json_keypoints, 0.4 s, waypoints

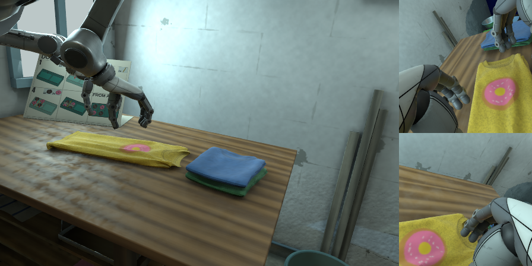R 568 50 124, 14 7 -99, 78 -62 6, 59, tips 12 13 134, 25 88 135, 6 88 135, -11 89 131. L 631 209 121, -4 -16 -99, -63 77 -10, 58, tips 12 -14 135, 25 -88 135, 7 -88 136, -11 -89 132. Camera -35 -429 344, 88 37 -30, 41 -91 8
{"right": {"points": [552.0, 41.1, 242.5, 537.3, 73.9, 121.4, 599.3, 25.2, 126.4], "thumb": [12.4, 13.1, 134.1], "index": [24.7, 88.2, 135.4], "middle": [6.4, 88.3, 135.2], "ring": [-11.2, 89.4, 131.5]}, "left": {"points": [636.5, 228.8, 239.6, 606.7, 239.5, 117.4, 656.1, 179.1, 125.2], "thumb": [12.5, -13.7, 134.5], "index": [24.6, -88.4, 135.3], "middle": [6.6, -88.3, 135.6], "ring": [-11.3, -88.8, 131.7]}}

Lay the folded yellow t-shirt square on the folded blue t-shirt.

{"right": {"points": [541.1, 93.3, 214.6, 544.4, 135.3, 95.5, 583.6, 66.7, 98.7], "thumb": [12.6, 13.4, 134.0], "index": [24.7, 89.1, 135.4], "middle": [6.4, 88.4, 135.2], "ring": [-11.2, 89.7, 131.5]}, "left": {"points": [699.7, 168.4, 214.4, 668.6, 195.6, 95.1, 687.6, 119.6, 98.6], "thumb": [12.6, -13.4, 134.5], "index": [24.6, -88.2, 135.3], "middle": [6.6, -88.4, 135.6], "ring": [-11.3, -89.0, 131.7]}}
